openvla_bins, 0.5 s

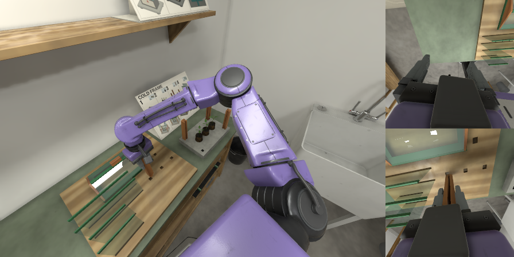R -202 146 585, 0 69 72, 61 -57 55, 27. L -562 260 174, 0 70 72, 80 -43 42, 94. Base. Head -37 46. Camera 686, 0 -70 -72

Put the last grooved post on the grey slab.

203 90 153 129 131 132 0 128 128 128 128 128 128 255 128 128 128 128 128
